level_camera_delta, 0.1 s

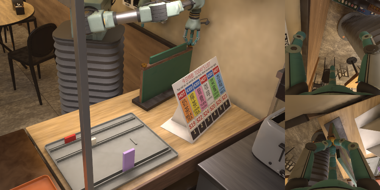R 317 704 1683, 0 100 0, -19 0 -98, 8, tips 0 -11 146, 12 6 147, -9 6 146. L 44 686 1966, 0 100 0, -10 0 -99, 142, tips 0 82 147, 71 -41 147, -71 -41 147. Base. Camera 974, 3 54 84, 100 -5 0

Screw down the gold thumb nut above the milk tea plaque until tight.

R498506502500576501492t500500501i490491494m499499501 L501500500500500500500 B500500500
